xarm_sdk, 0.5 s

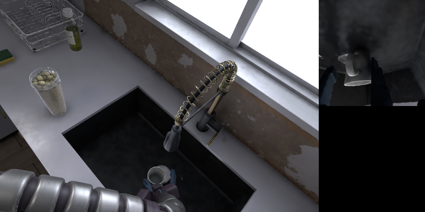R 616 -243 738, 20 59 -78, -94 34 2, 116. Camera 372 -404 1714, 48 35 -80, 70 -70 12
arm.set_servo_cartesian([616.1, -243.4, 738.0, 178.9, 38.6, -110.6])
arm.set_gripper_position(850)

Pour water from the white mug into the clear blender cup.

arm.set_servo_cartesian([615.6, -244.1, 737.2, 179.2, 38.4, -110.5])
arm.set_gripper_position(556)
